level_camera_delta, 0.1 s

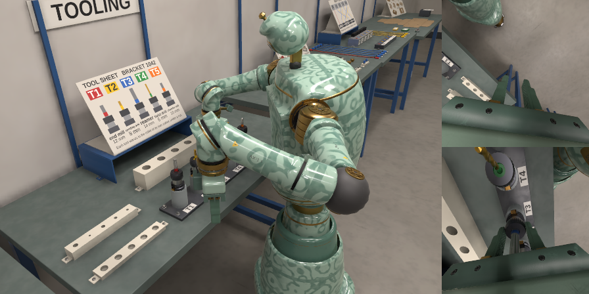R -54 637 1160, -1 100 0, 81 1 -58, 41. L -33 537 659, 0 100 0, 4 0 -100, 30. Base. Camera 1602, -2 48 88, 100 4 0

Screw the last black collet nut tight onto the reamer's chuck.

R499501500500520499511 L500500500 B500500500
